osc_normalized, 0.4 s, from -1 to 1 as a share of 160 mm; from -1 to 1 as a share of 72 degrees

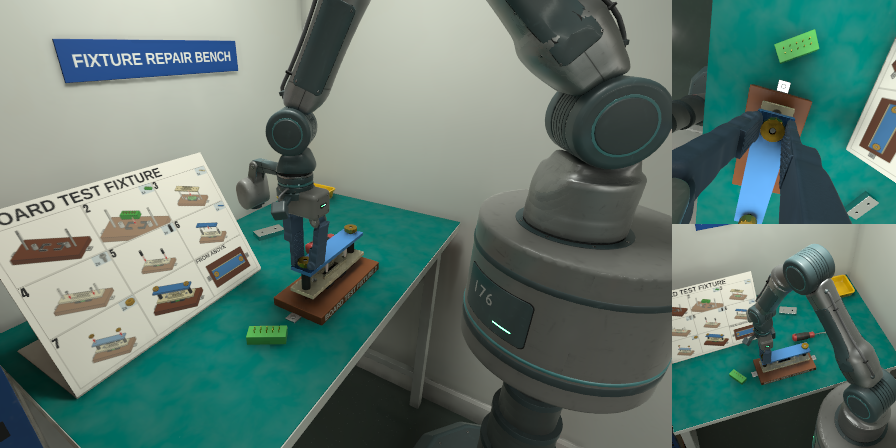R 454 -211 109, -1 0 -100, 60 -80 0, 28. Base. Camera 589 409 483, -29 -86 -43, -95 32 0

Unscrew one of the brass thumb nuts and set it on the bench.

[0.017, 0.075, 0.001, -0.002, -0.002, 0.689, 0.51, -0.001, 0.000, -0.001]
